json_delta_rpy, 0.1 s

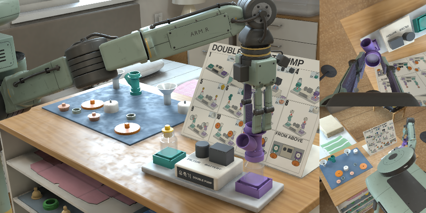R 536 -564 197, 0 0 -100, 35 94 0, 41. Base. Camera -326 -1173 634, 64 68 -35, 71 -70 -5

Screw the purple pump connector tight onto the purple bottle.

{"arm": {"grip": 0.26}}
